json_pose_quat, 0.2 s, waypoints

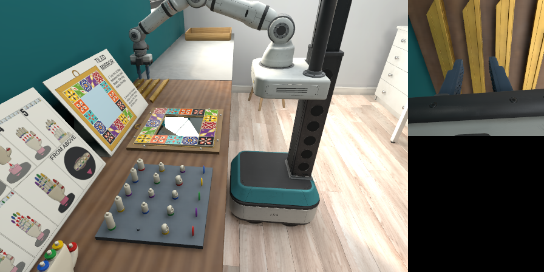R 763 -83 56, 0 0 -100, -100 0 0, 36. Base. Camera 262 1230 502, 11 -84 -53, -99 -11 -3
{"arm": {"position": [0.763, -0.083, 0.056], "rotation": [0.001, 0.707, -0.707, 0.000], "gripper": 0.036}, "base": [0.000, 0.000, 0.000]}

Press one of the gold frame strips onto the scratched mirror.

{"arm": {"position": [0.764, -0.045, 0.055]}}
